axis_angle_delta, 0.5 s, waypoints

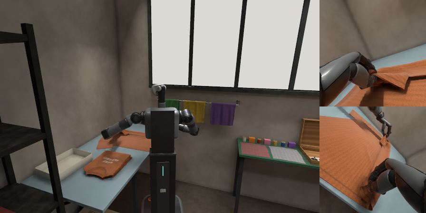R 472 48 843, 7 -3 -100, 33 95 -1, 0, tips 17 43 122, 25 59 125, 6 56 123, -13 53 121. L 574 478 865, 57 -23 -79, -82 -11 -56, 2, tips 17 -42 121, 25 -60 124, 6 -60 124, -13 -57 121. Base. Camera -1417 60 1680, 97 -3 -26, -3 -100 -1

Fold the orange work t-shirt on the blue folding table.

right position: -0.4 -0.2 -0.9; rotation: 0.39 0.91 -0.15 3.2; thumb: 0.1 0.9 -0.3; index: -0.1 -0.9 -0.3; middle: 0.0 -0.1 0.0; ring: 0.0 0.0 0.0
left position: -0.5 1.0 -1.7; rotation: -0.40 -0.92 0.00 1.8; gripper: 0.0; thumb: 0.1 -0.7 -0.2; index: -0.1 0.7 -0.2; middle: 0.0 0.3 -0.1; ring: 0.0 0.0 0.0
base: 0.0 0.0 0.0
